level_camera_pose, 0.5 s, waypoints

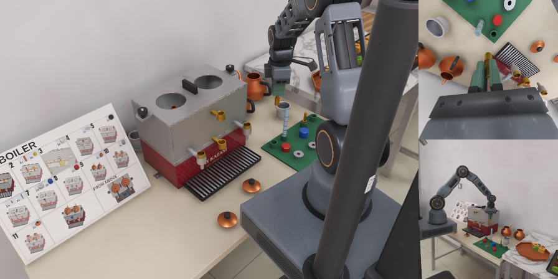R 196 638 1023, 1 100 1, 0 1 -100, 9. Base. Camera 1604, -3 63 77, 100 5 0
R549660506501600501500501400009 B500500500

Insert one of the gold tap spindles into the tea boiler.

R525658487500600500563500423000
